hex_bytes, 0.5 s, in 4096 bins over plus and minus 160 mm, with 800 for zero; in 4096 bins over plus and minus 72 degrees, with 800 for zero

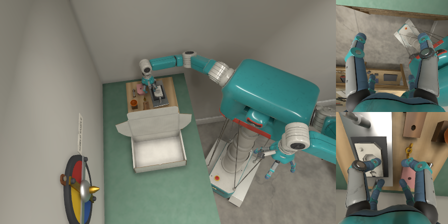R -163 1369 1052, 3 100 -4, -85 4 53, 60, tips 0 -40 123, 35 0 123, 0 34 123, -35 0 123. L 388 923 348, 0 100 0, -85 0 53, 126, tips 0 73 123, 73 0 123, 0 -73 123, -73 0 123. Base. Camera 2310, -2 85 53, 100 2 0

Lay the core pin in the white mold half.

9F0B5C7C97DE7E7818BA98008557E878D8007E18007A57ED86C8007E0800800800800800800000800800800800800800800800800800800800800800800
